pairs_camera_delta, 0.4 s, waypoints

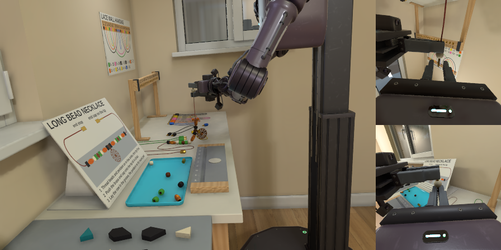R 29 -137 1327, -77 22 -60, -63 -12 77, 4. L 25 -179 1311, -64 -13 76, -77 21 -61, 22. Base. Camera 417, -8 -97 -24

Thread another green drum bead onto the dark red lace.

R: position x=+0 y=+0 z=+0 grip=-4 | L: position x=+14 y=+25 z=-46 rotation rx=-8.4 ry=+5.6 rz=-0.7 grip=+4 | base forward=+0 left=+0 turn_left=+0.0
